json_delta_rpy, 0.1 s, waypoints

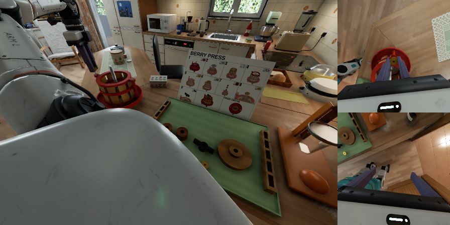R 330 -280 347, 0 0 -100, 0 -100 0, 128. L 99 783 216, 0 -1 -100, 46 89 -1, 27. Base. Head 58 44. Camera 114 70 471, 38 61 -69, 85 -53 0

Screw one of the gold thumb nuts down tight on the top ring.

{"right": {"position": {"x": -0.3, "y": -0.2, "z": 0.0}}, "left": {"position": {"x": -0.1, "y": 0.0, "z": -6.4}, "grip": 0.12}, "head": {"pan": -0.1, "tilt": 0.0}}
